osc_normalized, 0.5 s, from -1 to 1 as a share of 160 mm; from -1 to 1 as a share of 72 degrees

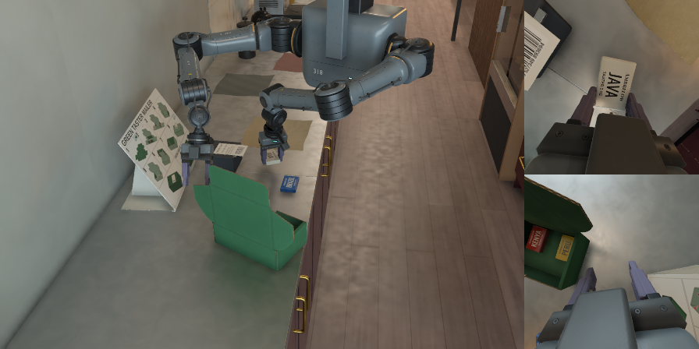R 597 -227 145, 45 22 -87, 43 -90 0, 61. L 222 -189 46, -14 -17 -98, -76 65 0, 54. Base. Camera 1597 727 1063, -68 -48 -55, -55 83 -4

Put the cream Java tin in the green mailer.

[0.000, 0.000, 0.000, 0.000, 0.000, 0.000, -0.30, 0.274, 0.155, 0.431, -0.002, 0.004, 0.236, 0.06, 0.000, 0.000, 0.000]
